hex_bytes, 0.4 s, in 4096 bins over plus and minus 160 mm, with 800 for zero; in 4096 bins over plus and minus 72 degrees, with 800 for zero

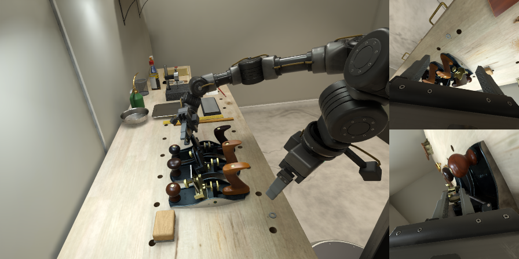R -79 463 720, -12 32 -94, 30 92 27, 24. L 170 361 366, -23 93 29, -79 0 -61, 100. Camera 543, -5 51 86, 100 9 0

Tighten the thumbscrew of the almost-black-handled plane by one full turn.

8037FF7F581C808809A947FE7FF80180080080116A
